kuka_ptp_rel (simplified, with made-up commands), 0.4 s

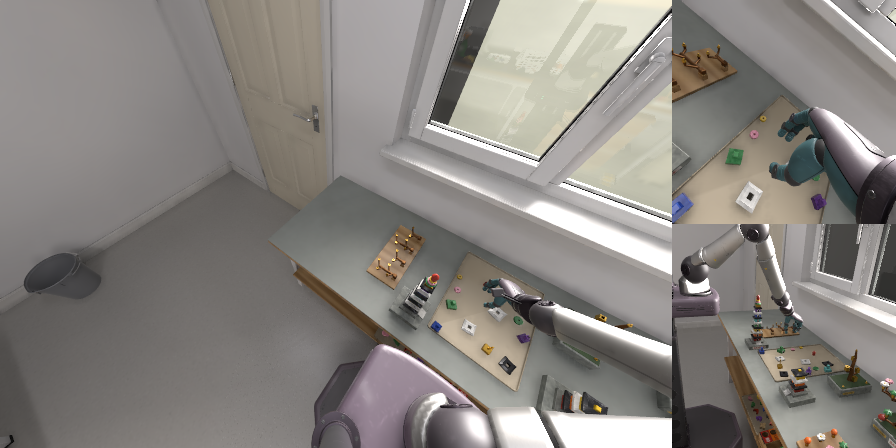R joints 50 59 38 111 9 -6 -52, 527 -58 162, -3 14 -99, 98 20 0, 43, tips 15 18 124, 24 75 126, 6 76 125, -10 40 66, -21 39 59. Torso joints 774. Base. Camera 0 198 932, 47 37 -80, 61 -79 0

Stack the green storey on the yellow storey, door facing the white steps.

PTP_REL {A1 -1.59, A2 12.64, A3 0.00, A4 -5.36, A5 -8.53, A6 1.92, A7 -6.69}
GRIP(43.2)
